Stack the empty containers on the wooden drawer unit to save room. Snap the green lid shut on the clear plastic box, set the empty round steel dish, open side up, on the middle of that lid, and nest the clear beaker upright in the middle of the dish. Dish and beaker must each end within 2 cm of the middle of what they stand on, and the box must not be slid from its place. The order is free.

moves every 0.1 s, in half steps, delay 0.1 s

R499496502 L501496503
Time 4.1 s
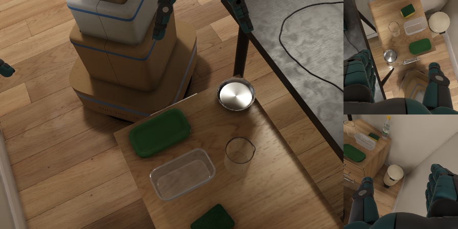C563 R373652357540555427436460434157t500404681i543593684m514593684r486593684l457593684e364649479 L503649387508593463401503486156t500597680i543407683m514407683r486407683l457407683e567557445

R499502502 L501500503e500508500
R498516504e500518496 L501514503e497510496
R498534504e499534497 L500532504e497526496
R499546502e501542498 L500544504e504566505
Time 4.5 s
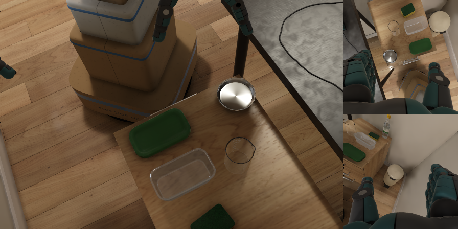C563 R373655357540555427436460434157t500404681i543593684m514593684r486593684l457593684e364650479 L504652387508593463401503486156t500597680i543407683m514407683r486407683l457407683e567558445

R499552502e503544499 L501548503e510600515
R501544503e501542498 L501542503e504568505
R500534504e500540496 L500536504e496522491
R498528504e498540492 L498530504e467428457
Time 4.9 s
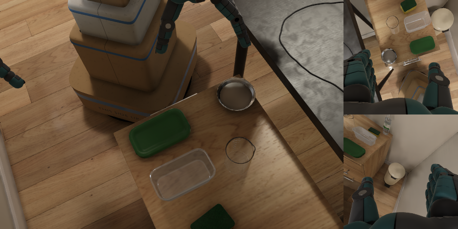C563 R373666357540555427436460434157t500404681i543593684m514593684r486593684l457593684e364660480 L504663387508593463401503486156t500597680i543407683m514407683r486407683l457407683e568573446

R497518501e497534489 L498520504e443386437
Le462430461
hold
hold
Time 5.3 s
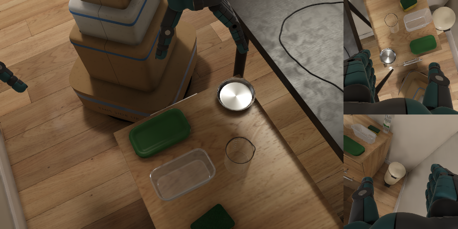C563 R372670357540555427436460435157t500404681i543593684m514593684r486593684l457593684e364667479 L503667386508593463401503485156t500597680i543407683m514407683r486407683l457407683e560559437

L506496506
hold
L499496502504496502500t500495500i500505500m500505500r500505500l500505500e506512506
L496500500507490508500t500489500i500511500m500511500r500511500l500511500e511522508
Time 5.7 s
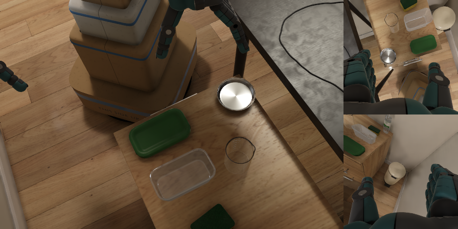C563 R373670357540555427436460434157t500404681i543593684m514593684r486593684l457593684e364667479 L503667387508593464401503485156t500596680i543407683m514407683r486407683l457407683e560558437

L493504501514478519500t500488500i500512500m500512500r500512500l500512500
L488508500522460530500t500489500i500511500m500511500r500511500l500511500
L482510499528446540500t500490499i500511500m500511500r500511500l500511500
L480510498531438544500t500490500i500504500m500504500r500504500l500504500
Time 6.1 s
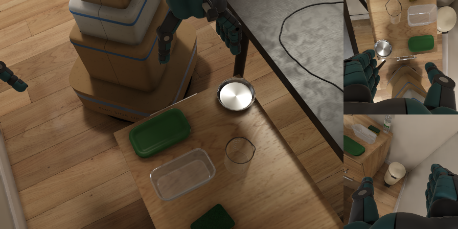C563 R373670357540555427436460434157t500404681i543593684m514593684r486593684l457593684e364667479 L500670386498597477408489462137t500584681i543421684m514421684r486421684l457421684e561561438

L480506498532434545500t500497500i500504500m500504500r500504500l500504500e510522510
L480504498531432544500t500497500i500503500m500503500r500503500l500503500e509514509
L481502497527430542500t500500499i500499500m500499500r500499500l500499500e506512510
L481502497524428540500t500490501i500503500m500503500r500503500l500503500e508512511
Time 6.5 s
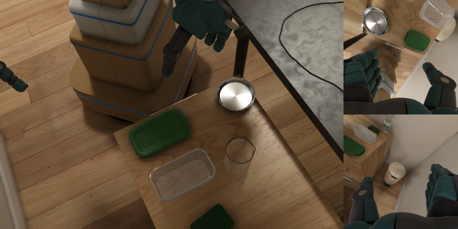C563 R373670357540555427436460434157t500404681i543593684m514593684r486593684l457593684e364667479 L495672385472596493445478419126t500578681i543426684m514426684r486426684l457426684e563564439

L482502495520428538500t500498500i500502500m500502500r500502500l500502500e506508510
L481504494519430536500t500493501i500503500m500503500r500503500l500503500e506506510
L481502492516428534500t500501499i500501500m500501500r500501500l500501500e502500505
L482502490512426532500t500496500i500502500m500502500r500502500l500502500e499492502
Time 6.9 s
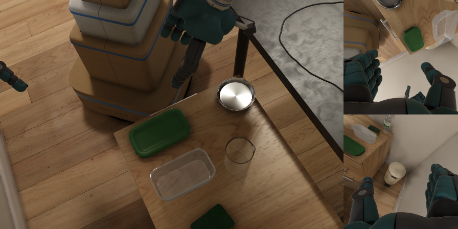C563 R373670357540555427436460434157t500404681i543593684m514593684r486593684l457593684e364667479 L490674382450586486503485401119t500573681i543428684m514428684r486428684l457428684e564564441

L489498496510436528500t500502499i500501500m500501500r500501500l500501500e501494503
L494496499506454519500e501498503
L497492501503470511500
L499492502504476509500
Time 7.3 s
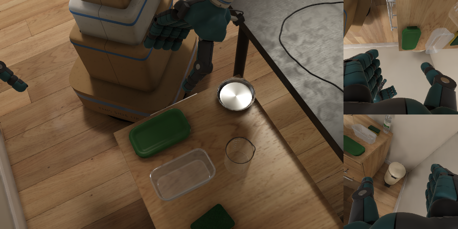C563 R373670357540555427436460434157t500404681i543593684m514593684r486593684l457593684e364667479 L488675379445577467548497412119t500574681i543429684m514429684r486429684l457429684e563562440

L501492503503476511500
L498492504503474511500
L499490502503474511500e503506506
L500490500504472509500e513518518
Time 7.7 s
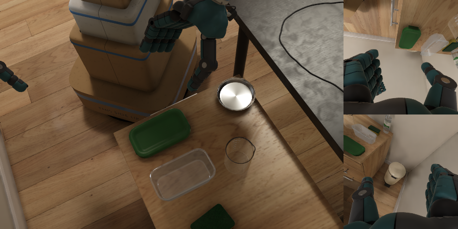C563 R373670357540555427436460434157t500404681i543593684m514593684r486593684l457593684e364667479 L488675378446574460562503422120t500574680i543429684m514429684r486429684l457429684e562561440

L502490501506472510500e516524525
L504492502507468513500
L504492502505468512500
L503492499505466512500e518540533
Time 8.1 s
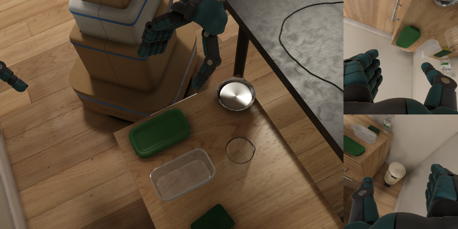C563 R373670357540555427436460434157t500404681i543593684m514593684r486593684l457593684e364667479 L488674377450572452577512438120t500574680i543429684m514429684r486429684l457429684e566566445

L502492496513450523500e526570553
L502494496519436531500
L499500497524430536500
L494508494529432539500
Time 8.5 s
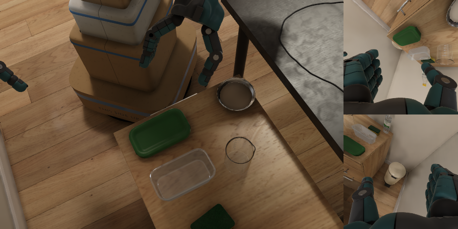C563 R373670357540555427436460434157t500404681i543593684m514593684r486593684l457593684e364667479 L489674376459570441591533475120t500574680i543429684m514429684r486429684l457429684e570580456

L485518490533438539500
L477528488536444538500
L473536487535452535500
L473536487534460530500
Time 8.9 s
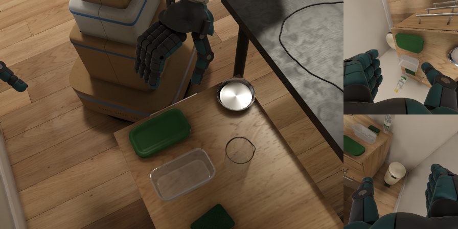C563 R373670357540555427436460434157t500404681i543593684m514593684r486593684l457593684e364667479 L485680373465574443577557528120t500574680i543429684m514429684r486429684l457429684e568612467

L476528489528470520500
L483516493519482511500
L492506498509492505500
hold
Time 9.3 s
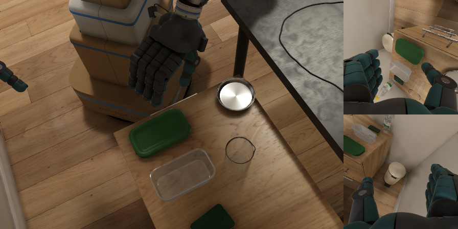C563 R373670357540555427436460434157t500404681i543593684m514593684r486593684l457593684e364667479 L480686370466580450561559552120t500574680i543429684m514429684r486429684l457429684e558632467

hold
hold
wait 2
L501496503
L502492505
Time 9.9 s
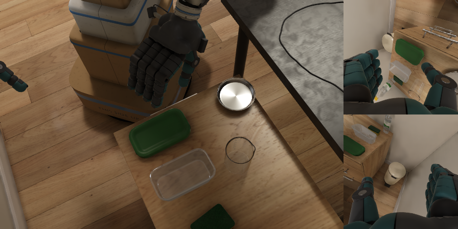C563 R373670357540555427436460434157t500404681i543593684m514593684r486593684l457593684e364667479 L480686370466580450561559553120t500574680i543429684m514429684r486429684l457429684e558633467

hold
hold
hold
L496502498504494500500
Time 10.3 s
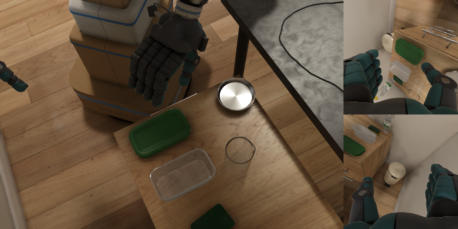C563 R373670357540555427436460434157t500404681i543593684m514593684r486593684l457593684e364667479 L481686371466580450561559553120t500574680i543429684m514429684r486429684l457429684e558631467

L495510493510484499500
L492518486515470497500
L487526482522460498500
L484532480524454497500
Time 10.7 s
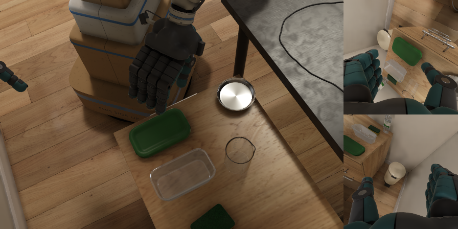C563 R373670357540555427436460434157t500404681i543593684m514593684r486593684l457593684e364667479 L480689368474584453552553567120t500574680i543429684m514429684r486429684l457429684e551641465

L485534478526450498500
L485534478527450497500
L485534478527450497500
L483534477527450497500
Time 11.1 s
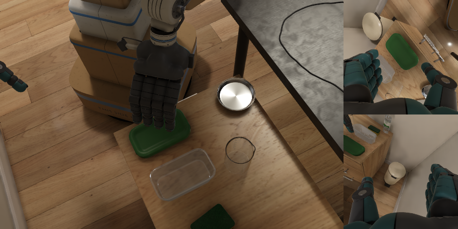C563 R373670357540555427436460434157t500404681i543593684m514593684r486593684l457593684e364667479 L477698363490593465523536590120t500574680i543429684m514429684r486429684l457429684e528659456

L485534478527450497500
L487534477527452497500
L487532477524452497500
L489530478524452497500
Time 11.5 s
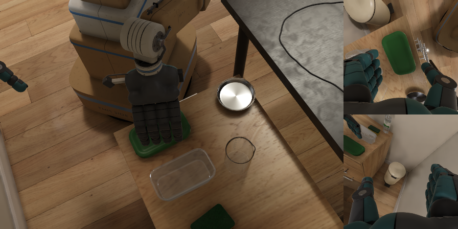C563 R373670357540555427436460434157t500404681i543593684m514593684r486593684l457593684e364667479 L474706358502599484487516598120t500574680i543429684m514429684r486429684l457429684e510664442

L492526482522458498500
L496516486517468498500
L499506493510480499500
L501500498503490499500
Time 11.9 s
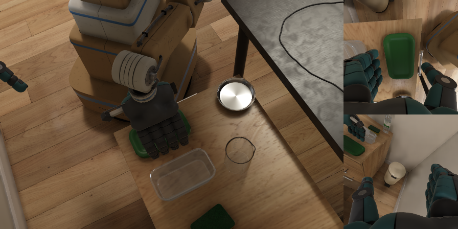C563 R373670357540555427436460434157t500404681i543593684m514593684r486593684l457593684e364667479 L473712354506600502458500591120t500574680i543429684m514429684r486429684l457429684e501660429

hold
hold
hold
hold
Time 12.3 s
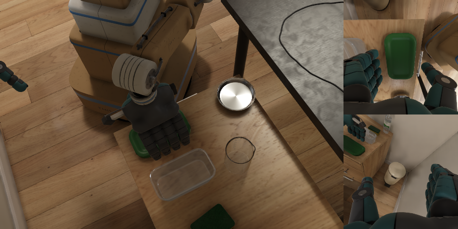C563 R373670357540555427436460434157t500404681i543593684m514593684r486593684l457593684e364667479 L473712354506600502457500590120t500574680i543429684m514429684r486429684l457429684e501660429

hold
L498502499t500497500i500502500m500502500r500502500l500502500
L496510498i500501500m500501500r500501500l500501500
L496518498t500490501i500504500m500504500r500504500l500504500
L496522498t500498500i500501500m500501500r500501500l500501500
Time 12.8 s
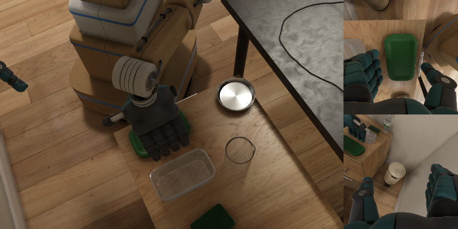C563 R373670357540555427436460434157t500404681i543593684m514593684r486593684l457593684e364667479 L472714354506600502457500590117t500572680i543430684m514430684r486430684l457430684e500660429

L497524501499500502500t500492501i500504500m500504500r500504500l500504500
L499522502t500502500i500501500m500501500r500501500l500501500
L501516503500500500500
L499508502
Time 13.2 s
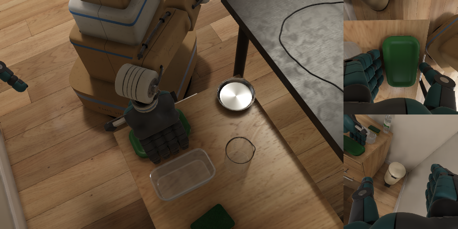C563 R373670357540555427436460434157t500404681i543593684m514593684r486593684l457593684e364667479 L472720353505600503457500590110t500568681i543432684m514432684r486432684l457432684e499661429

L499502502
hold
Li500499500
hold
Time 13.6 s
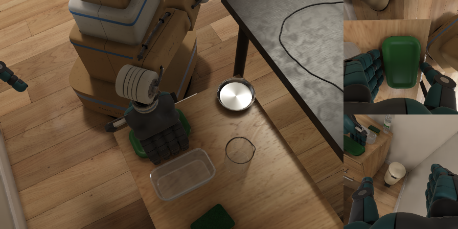C563 R373670357540555427436460434157t500404681i543593684m514593684r486593684l457593684e364667479 L472721353505600502457501590112t500570681i543432684m514432684r486432684l457432684e499661430

Lt500499500i500502500m500502500r500502500l500502500
Lt500493500i500508500m500508500r500508500l500508500
Lt500490500i500512500m500512500r500512500l500512500
Lt500489500i500512500m500512500r500512500l500512500
Lt500489500i500512500m500512500r500512500l500512500
Lt500501500i500505500m500505500r500505500l500505500
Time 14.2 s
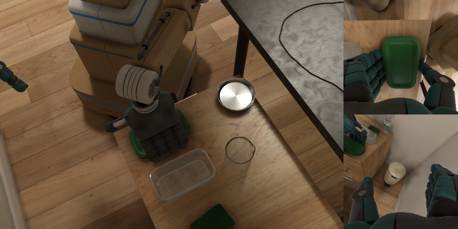C563 R373670357540555427436460434157t500404681i543593684m514593684r486593684l457593684e364667479 L472721353505600501457501590095t500563681i543442684m514442684r486442684l457442684e499661430

Lt500495500i500501500m500501500r500501500l500501500
Lt500482499i500505500m500505500r500505500l500505500
Lt500469497i500510500m500510500r500510500l500510500
Lt500468496i500512499m500512499r500512499l500512499
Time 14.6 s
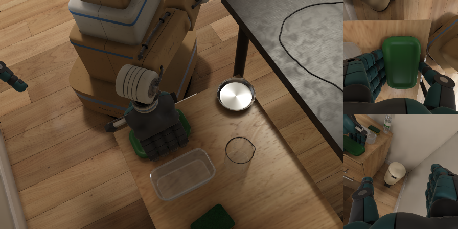C563 R373670357540555427436460434157t500404681i543593684m514593684r486593684l457593684e364667479 L472721353505600501457501590093t500563681i543443684m514443684r486443684l457443684e499661430

L500498504t500468496i500515499m500515499r500515499l500515499
L500490504498500499500
L500478504491500500500i500516499m500516499r500516499l500516499
L501458503483500502500
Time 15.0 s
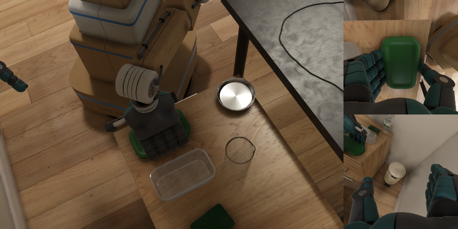C563 R373670357540555427436460434157t500404681i543593684m514593684r486593684l457593684e364667479 L472721353505600501457502590091t500560680i543443684m514443684r486443684l457443684e499662430

L503442499476500503500
L508438489477500501500
L514440474484500500500
L517452461501500498500
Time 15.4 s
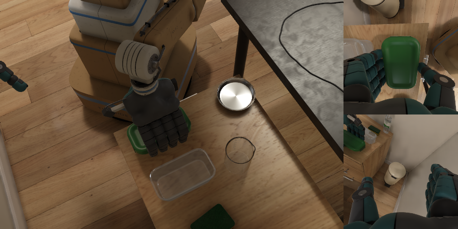C563 R373670357540555427436460434157t500404681i543593684m514593684r486593684l457593684e364667479 L473710352504599485457515589091t500560680i543443684m514443684r486443684l457443684e504663436

L521462454515498494500
L521476454524498493500
L517486461526498494500
L512492474521498495500
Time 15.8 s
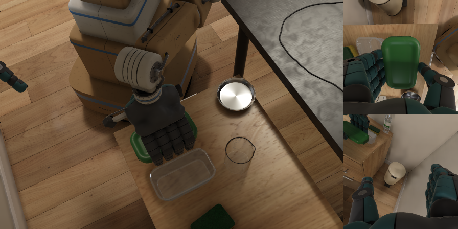C563 R373670357540555427436460434157t500404681i543593684m514593684r486593684l457593684e364667479 L477703342507600493457509590091t500560680i543443684m514443684r486443684l457443684e505655422

L507494488514500496500
L502494496505500498500
L500494500
hold
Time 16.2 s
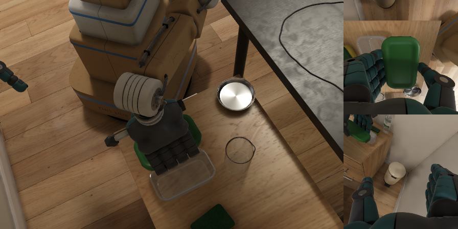C563 R373670357540555427436460434157t500404681i543593684m514593684r486593684l457593684e364667479 L479702338509599505456499590091t500560680i543443684m514443684r486443684l457443684e501650413

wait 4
L498496504
hold
L498496504
hold
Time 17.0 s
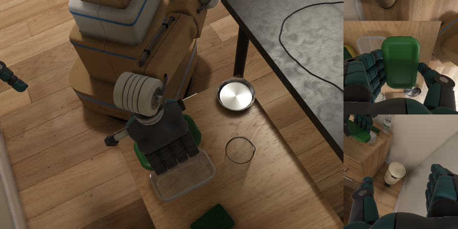C563 R373670357540555427436460434157t500404681i543593684m514593684r486593684l457593684e364667479 L479702339509599505456500590091t500560680i543443684m514443684r486443684l457443684e501650413

hold
L502492488501500494500
L506488469505500487500
L508482447506500481500
L510480435506500476500
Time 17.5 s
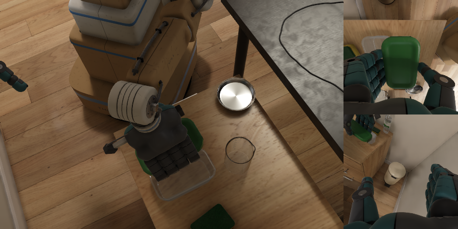C563 R373670357540555427436460435157t500404681i543593684m514593684r486593684l457593684e364667479 L480701334515599507456500590091t500560680i543443684m514443684r486443684l457443684e498647409

L512480436505502478500
L512486445505502482500
L509492462
L505496478497500496500
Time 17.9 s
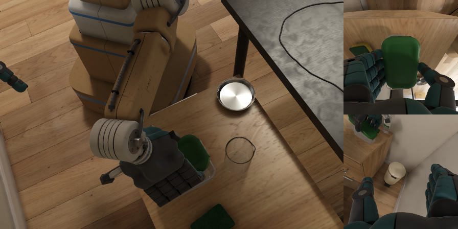C563 R373670357540555427436460434157t500404681i543593684m514593684r486593684l457593684e365667479 L483699320529595513456501590091t500560680i543443684m514443684r486443684l457443684e484632395

L505504491
L500510500
L502510505
L502504508
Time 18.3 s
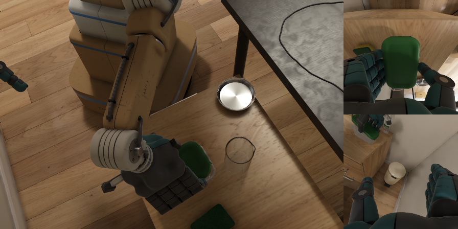C563 R373670357540555427436460434157t500404681i543593684m514593684r486593684l457593684e365667479 L484702318529595512456502590091t500560680i543443684m514443684r486443684l457443684e480627391

L509498509
L510496510
L510496510498500504500
L509500512495500509500
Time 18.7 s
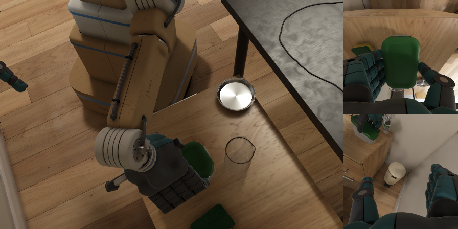C563 R373670357540555427436460434157t500404681i543593684m514593684r486593684l457593684e364667479 L485703318529595512456502590091t500560680i543443684m514443684r486443684l457443684e482629392

L512506511494500515500
L511510508492500519500
L510512508490500522500
L509514509489500524500
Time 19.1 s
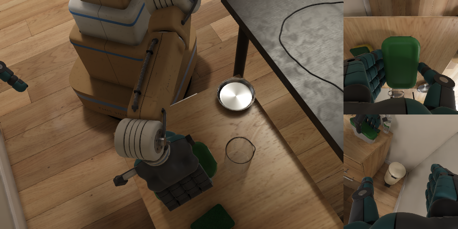C563 R373670357540555427436460434157t500404681i543593684m514593684r486593684l457593684e364667479 L487705319518598507457502590091t500560680i543443684m514443684r486443684l457443684e490634397

L507510508491498520500
L505508507493498517500
L502506505493500512500
L502502505495500509500
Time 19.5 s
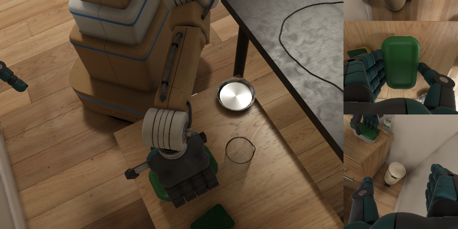C563 R373670357540555427436460434157t500404681i543593684m514593684r486593684l457593684e364667479 L489708320504600500456501590091t500560680i543443684m514443684r486443684l457443684e500639402

L500504504
hold
hold
hold
